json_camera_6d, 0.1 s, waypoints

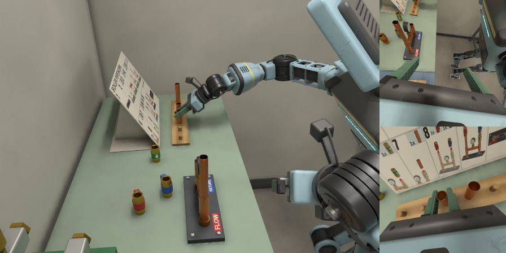R -52 -53 1330, -77 54 34, 3 -51 86, 21. L 215 109 556, 10 18 98, 99 3 -10, 110. Base. Camera 698, -3 -85 -52
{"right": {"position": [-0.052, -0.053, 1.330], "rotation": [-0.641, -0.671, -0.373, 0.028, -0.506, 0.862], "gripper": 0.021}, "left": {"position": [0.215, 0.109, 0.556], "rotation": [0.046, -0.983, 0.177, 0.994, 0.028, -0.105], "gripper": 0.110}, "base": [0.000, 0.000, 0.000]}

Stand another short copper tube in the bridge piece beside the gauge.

{"right": {"position": [-0.052, -0.071, 1.312], "rotation": [-0.641, -0.671, -0.372, 0.029, -0.506, 0.862], "gripper": 0.000}, "left": {"position": [0.216, 0.109, 0.556], "rotation": [0.053, -0.983, 0.178, 0.994, 0.035, -0.104], "gripper": 0.110}, "base": [0.000, 0.000, 0.000]}
